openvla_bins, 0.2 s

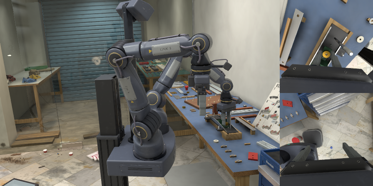R 219 49 945, 6 97 24, -15 24 -96, 110. L 508 171 1562, 7 97 23, -85 18 -49, 31. Base. Camera 1499, -6 -97 -24

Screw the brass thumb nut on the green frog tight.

128 128 128 128 128 128 255 128 128 128 127 108 123 50 128 128 128
